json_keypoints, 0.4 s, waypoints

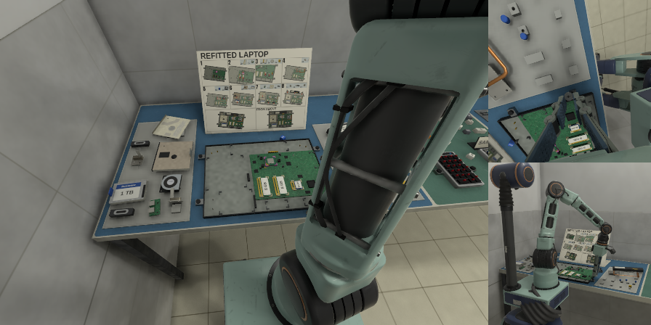R 287 -195 908, -1 18 -98, -100 3 2, 18. Base. Head -6 52. Camera -5 128 1398, 61 -6 -79, -10 -99 0
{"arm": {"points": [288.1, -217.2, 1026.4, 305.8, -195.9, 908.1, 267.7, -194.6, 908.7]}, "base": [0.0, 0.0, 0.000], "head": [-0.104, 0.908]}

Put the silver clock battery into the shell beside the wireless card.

{"arm": {"points": [301.2, -124.0, 1025.1, 317.5, -121.1, 905.2, 285.1, -120.8, 905.1]}, "base": [0.0, -0.2, 0.000]}
